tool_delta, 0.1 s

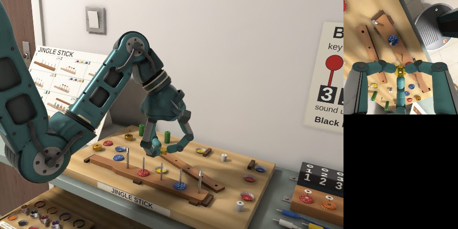R -9 309 621, 0 100 1, -100 0 2, 22, tips 0 -20 135, 16 9 135, -16 9 135. Base. Camera 414, 2 33 95, 100 -5 0

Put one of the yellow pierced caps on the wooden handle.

R502504501500500500485t500504497i495495496m505495497 B500500500
